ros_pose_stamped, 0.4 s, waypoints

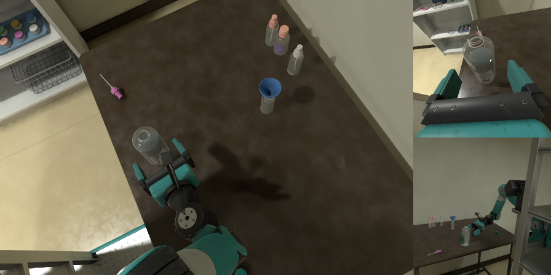R 549 250 102, -11 93 -34, 99 12 0, 93. Camera 621 -12 807, 6 34 -94, 90 -43 -10
pose: {position: {x: 0.5493, y: 0.2495, z: 0.1018}, orientation: {x: -0.543, y: -0.615, z: -0.380, w: 0.428}}
gripper: {position: 0.0929}

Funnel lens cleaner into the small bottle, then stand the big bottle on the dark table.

pose: {position: {x: 0.5427, y: 0.3031, z: 0.0823}, orientation: {x: -0.541, y: -0.615, z: -0.381, w: 0.428}}
gripper: {position: 0.0856}
